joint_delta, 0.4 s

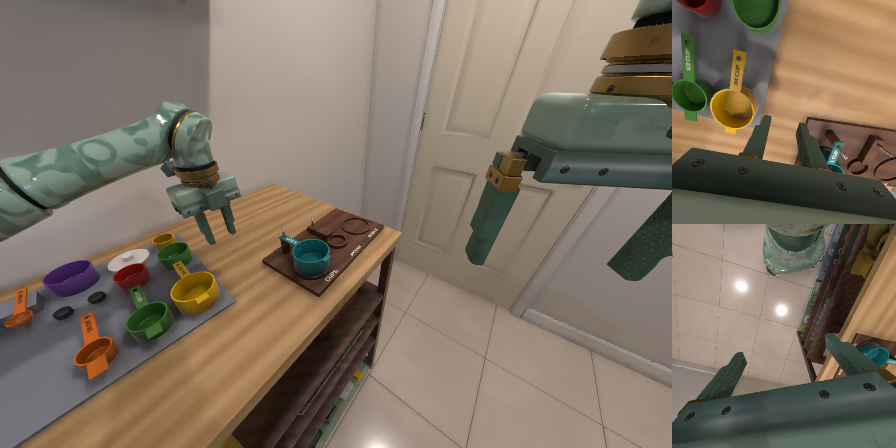R joints 146 39 -90 111 -95 127 -148, 384 -150 278, 0 0 -100, 0 100 0, 110. L joints 113 52 -85 88 -129 126 52, 561 322 122, 1 -1 -100, 86 -51 1, 36. Torso joints 216. Base. Camera 209 14 409, 82 13 -55, 15 -99 0

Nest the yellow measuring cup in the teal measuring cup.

L487641484577505475421500 B500500500
